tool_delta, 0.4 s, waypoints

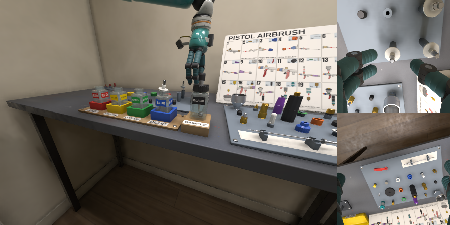R 245 -138 55, 0 100 0, -83 0 56, 126, tips 0 -75 146, 12 74 147, -12 74 147. L 99 28 419, -1 100 -1, 53 1 85, 43, tips 0 31 146, 12 -29 147, -12 -30 147. Base. Head 34 20. Camera 122, 0 35 94, 100 0 0

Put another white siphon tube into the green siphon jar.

R500500500 L502499526500500500485t500492500i500508500m500508500 B500500500
